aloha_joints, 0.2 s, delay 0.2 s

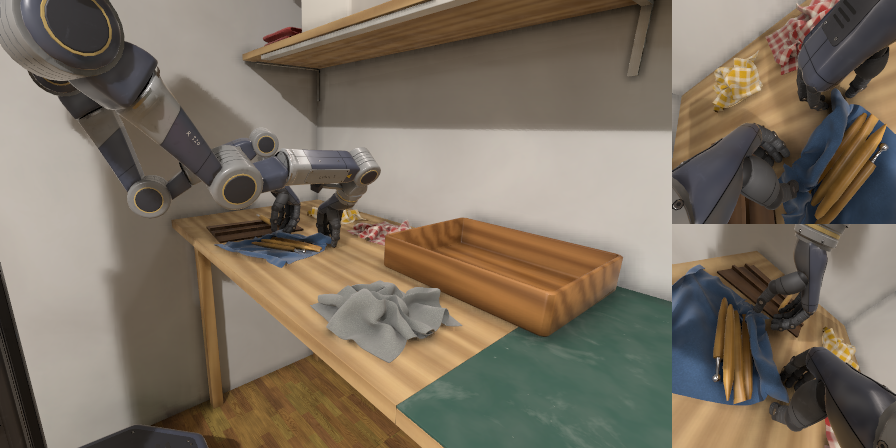R joints -18 53 29 37 16 -85 -88, 592 -17 776, 0 3 -100, 7 100 3, 30, tips 15 24 125, 21 69 126, 4 69 125, -13 70 122, -28 72 109. L joints -12 29 -4 82 -6 -96 29, 510 98 794, -33 -9 -94, -91 -23 34, 35, tips 15 -22 124, 21 -72 125, 4 -72 125, -12 -72 122, -28 -74 109. Torso joints 553. Base. Camera 74 -766 1070, 56 78 -27, 81 -58 1
[-0.213, 0.513, -0.078, 1.424, -0.113, -1.673, 0.510, 0.36, 0.015, -0.022, 0.124, 0.021, -0.072, 0.125, 0.004, -0.072, 0.125, -0.012, -0.072, 0.122, -0.028, -0.074, 0.109, -0.305, 0.924, 0.498, 0.652, 0.282, -1.477, -1.544, 0.31, 0.015, 0.024, 0.125, 0.021, 0.069, 0.126, 0.004, 0.069, 0.125, -0.013, 0.070, 0.122, -0.028, 0.072, 0.109, 0.553, 0.000, 0.000, 0.000]

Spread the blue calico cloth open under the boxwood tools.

[-0.216, 0.508, -0.079, 1.437, -0.113, -1.682, 0.512, 0.20, 0.015, -0.030, 0.124, 0.021, -0.063, 0.125, 0.004, -0.063, 0.125, -0.012, -0.062, 0.122, -0.027, -0.065, 0.109, -0.304, 0.924, 0.499, 0.646, 0.283, -1.474, -1.547, 0.13, 0.015, 0.034, 0.125, 0.021, 0.059, 0.126, 0.004, 0.061, 0.125, -0.013, 0.062, 0.122, -0.028, 0.064, 0.109, 0.553, 0.000, 0.000, 0.000]
